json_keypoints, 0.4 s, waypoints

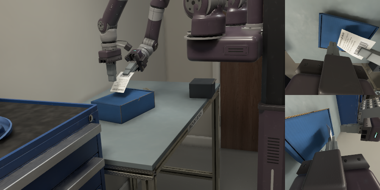R 502 -53 950, 12 87 -47, 7 47 88, 0. L 513 51 952, -1 0 -100, -13 -99 0, 0. Base. Camera -290 1282 1266, 46 -85 -26, -89 -46 -6
{"right": {"points": [487.5, -158.0, 1006.1, 501.1, -57.8, 940.7, 502.5, -48.4, 958.5]}, "left": {"points": [514.4, 50.2, 1071.7, 511.9, 40.8, 951.7, 514.5, 60.6, 951.8]}, "base": [0.0, 0.0, 0.000]}

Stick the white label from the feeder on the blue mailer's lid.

{"right": {"points": [481.6, -154.5, 986.5, 495.7, -54.8, 920.4, 497.0, -45.4, 938.0]}, "left": {"points": [511.1, 41.1, 1049.5, 508.3, 29.2, 929.5, 511.5, 54.0, 929.5]}}
